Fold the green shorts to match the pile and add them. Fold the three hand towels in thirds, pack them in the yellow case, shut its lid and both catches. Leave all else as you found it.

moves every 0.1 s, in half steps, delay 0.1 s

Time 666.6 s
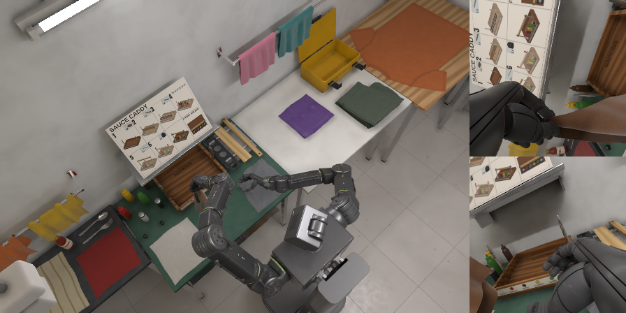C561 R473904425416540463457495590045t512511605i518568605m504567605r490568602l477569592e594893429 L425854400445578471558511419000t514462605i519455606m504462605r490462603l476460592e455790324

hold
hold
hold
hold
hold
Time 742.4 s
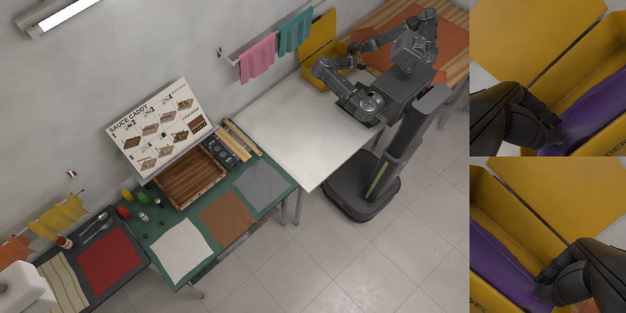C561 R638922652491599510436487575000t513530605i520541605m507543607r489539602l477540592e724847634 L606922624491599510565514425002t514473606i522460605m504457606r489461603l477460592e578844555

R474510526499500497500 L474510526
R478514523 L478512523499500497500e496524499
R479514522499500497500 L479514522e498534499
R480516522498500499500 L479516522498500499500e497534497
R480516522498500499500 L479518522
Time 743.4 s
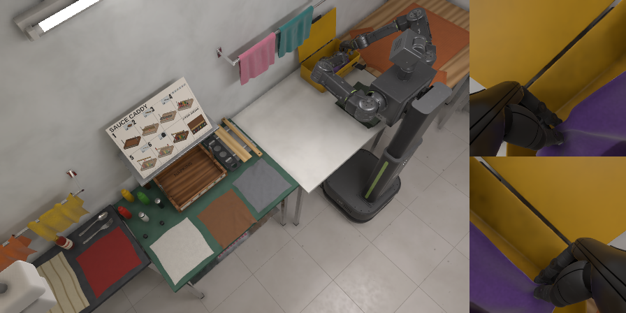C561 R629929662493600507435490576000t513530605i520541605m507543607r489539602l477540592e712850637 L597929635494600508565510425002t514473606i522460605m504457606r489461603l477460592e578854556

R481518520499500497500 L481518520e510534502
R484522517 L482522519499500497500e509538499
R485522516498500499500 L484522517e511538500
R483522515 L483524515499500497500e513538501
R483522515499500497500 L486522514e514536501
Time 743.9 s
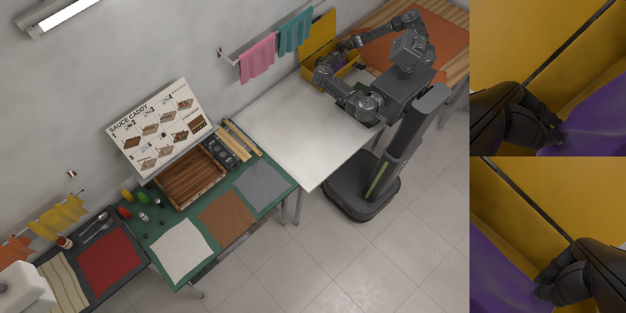C561 R625933667495600506435492576000t513530605i520541605m507543607r489539602l477540592e706851637 L593933640495600506565507424002t514473606i522460605m504457606r489461603l477460592e580861556

R483524515499500497500 L484524513498500499500e518536503
R485522516499500497500 L485524516e521536502
R485522516 L483524515499500497500e522534504
R488522515 L486522514e521532502
R489524511 L490524509e523532503
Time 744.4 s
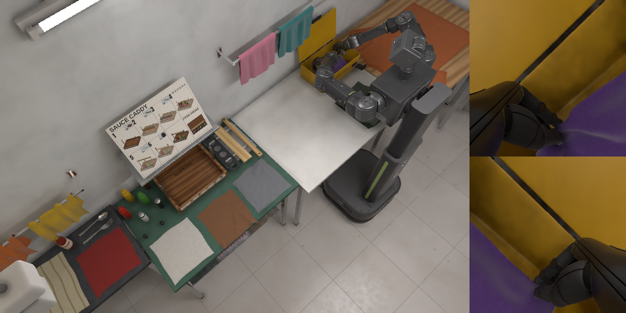C561 R622938670496600505435494576000t513530605i520541605m507543607r489539602l477540592e701854637 L590938643496600504565506424002t514473606i522460605m504457605r489461603l477460592e583867556

R490522509500500500500 L491522507e523534503
R491522507 L491524507
R491522507 L491524507
R493522508 L491522507
R494514504
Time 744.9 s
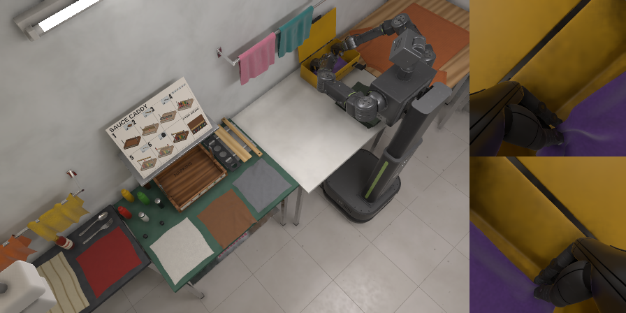C561 R619944673496600504435495576000t513530605i520541605m507543607r489539602l477540592e695858637 L587944646497600504565505424002t514473606i522460605m504457605r489461603l477460592e588873557

L496506499
hold
hold
hold
R501498498t502522491i496490496m497491495r500501501l500502500 L501498498t501473489i494508496m500506497r500499500l499498500e509512499
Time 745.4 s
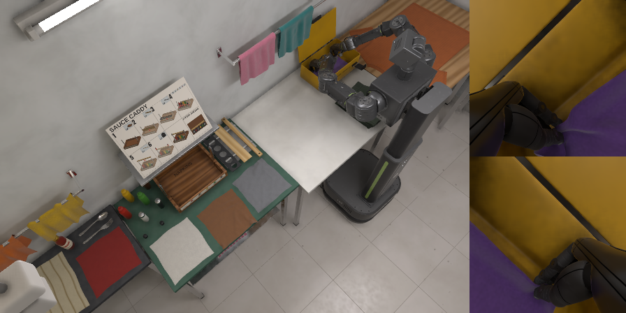C561 R619945674496600504435494576000t513530605i520541605m507543607r489539602l477540592e695859636 L587945646497600504565505424002t514473606i522460605m504457605r489461603l477460592e589874557

Rt501510496i498499499m497500497r500509501l499508501 Lt500486495i496499499m500497499r499491501l498490501e509514499
Rt501495499i499514501m499512498r499514501l499517501 L499498497t499502498i498487501m500488500r499483500l499482501
R500498500t502490499i500516500m500513499r500514500l500517500 L497496497501500503500t500509499i499485500m500488500r499483500l500482500
Rt502489500i499517499m500514499r501508499l501511499 Lt500512499i499486499m500486500r501489499l501489499e505514498
R498496499502500501500i500510499m500508500r501508499l501506499 L499496497i499492499m500493500r501494499l501495499
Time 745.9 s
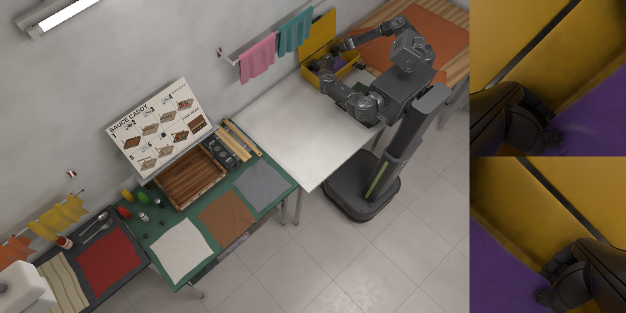C561 R619945674496600504435494576022t513522604i518556606m504556605r489554602l476558592e694858636 L587945647496600505565506424021t513478605i518443606m503444605r488444602l476441592e590876556

Rt500497500i500503500m500503500 L499498497t500503500i500498500m500497500r501497500
R499496497
Rt500501500 L501496498i500501500e507510498
R499496497i500499500 L501496498502500501500t500499500e507508498
L499496497e504506500
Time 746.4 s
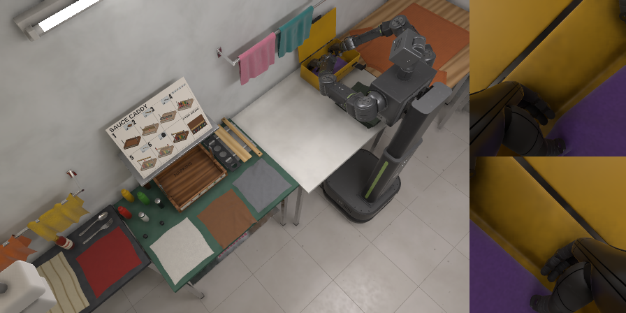C561 R618945674496600505435494576027t513520605i518559606m504559605r490559602l477561592e694859636 L586945647496600505565506424027t513481604i518441605m504441605r489441602l477439592e590878556

R499496497502500501500
L499496497
hold
R501498498
hold
hold
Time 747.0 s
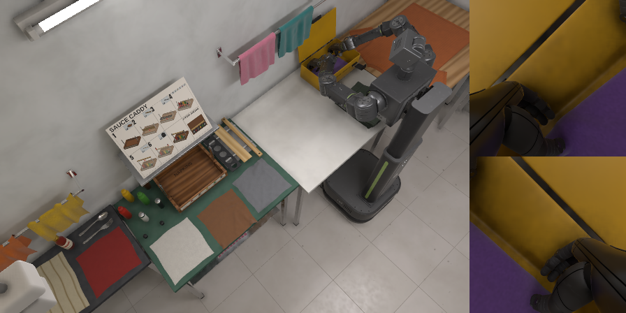C561 R618945675496600506435493576026t513520605i518559605m504559605r490559602l477561592e695859636 L586945647496600505565507424026t513480604i518441605m504441605r489441602l477439592e590878556

R499484497 L500484496502500501500
R499468497502500501500 L500470496
R501456496 L500458496
R500454494 L500454496502500501500
R500454496501500503500e507468503 L501454496
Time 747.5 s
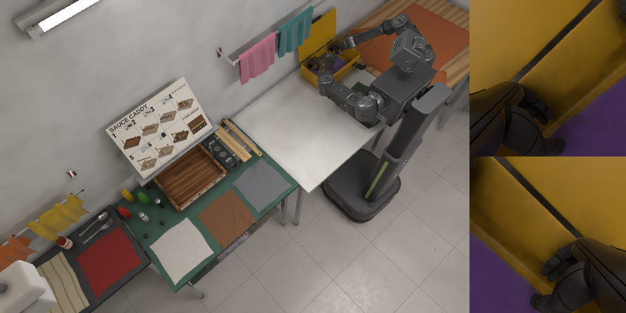C561 R618940675495600506435492576026t513520605i518559605m504559605r490559602l477561592e696857637 L586940647495600506565508424026t513480604i518441605m504441605r489441602l477439592e588877555

R502454494e512470503 L502454494502500501500
R510448485e523464503 L510448485
R522440472 L520440471
R530434462 L529434460
R533432455 L533432455
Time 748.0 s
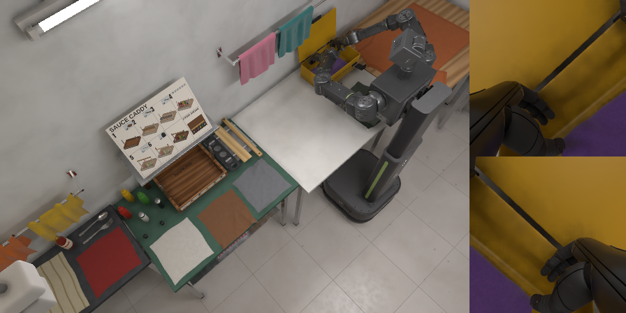C561 R621928671494600507435491576026t513520605i518559605m504559605r490559602l477561592e703848638 L589928644494600507565509424026t513480604i518441605m504441605r489441602l477439592e580871553

R533432455499500497500 L535432456498500499500
R535434456 L534434458e471458493
R534434458 L534434458e474438500
R535434456 L535434456e477420504
R533434455 L533432455496500499500e481410503
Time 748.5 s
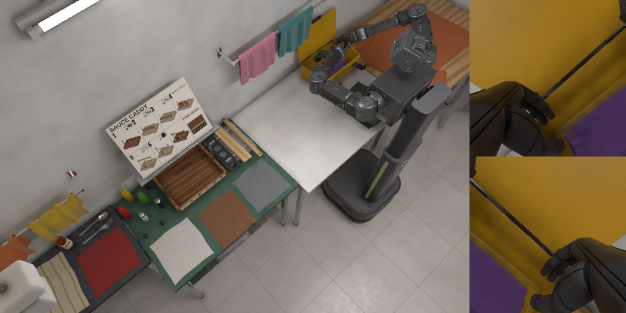C561 R627916664495600507435491576026t513520605i518559605m504559605r490559602l477561592e713843637 L595916637495600507565509424026t513480604i518441605m504441605r489441602l477439592e575865550

R532436457496500499500e548486489 L530436456e485412500
R523454468 L521454468e492436499
Le499464502
hold
R499498497
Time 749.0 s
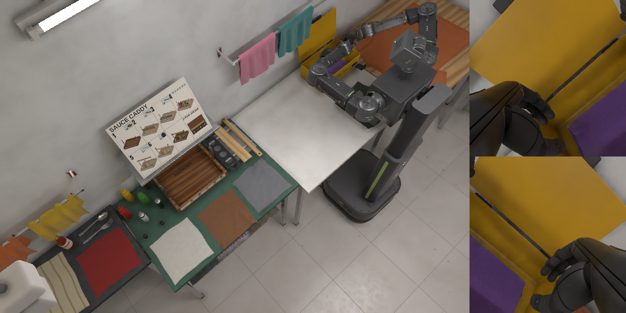C561 R633906658495600505436493576026t513520605i518559605m504559605r490559602l477561592e722840635 L601906630495600506565508424026t513480604i518441605m504441605r489441602l477439592e572849550

hold
hold
B500504500
B499517500
B498533500
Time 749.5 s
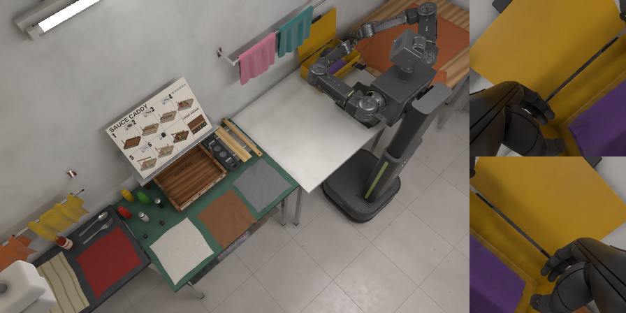C561 R632907657495600505436493576026t513520605i518559605m504559605r490559602l477561592e720839633 L600906630495600505565507424026t513480604i518441605m504441605r489441602l477439592e570849549

B497545500
B497550501
B497547501
B498535501
B499518500
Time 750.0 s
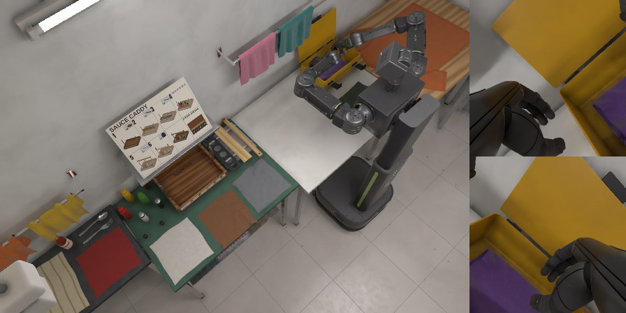C561 R612906639496600506435493576026t513520605i518559605m504559605r490559602l477561592e703840617 L580906611496600506565507424026t513480604i518441605m504441605r489441602l477439592e553849533

hold
hold
hold
hold
hold
